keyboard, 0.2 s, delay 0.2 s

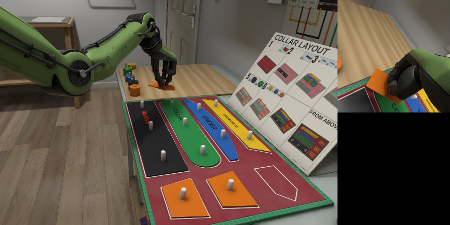R -10 298 822, 4 100 -2, 66 -1 76, 4, tips 15 35 124, 24 54 125, 6 55 126, -10 41 60. Base. Camera 397, 2 45 89, 100 -3 0

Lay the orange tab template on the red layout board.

> f1 x4 B -25 1 -3.0
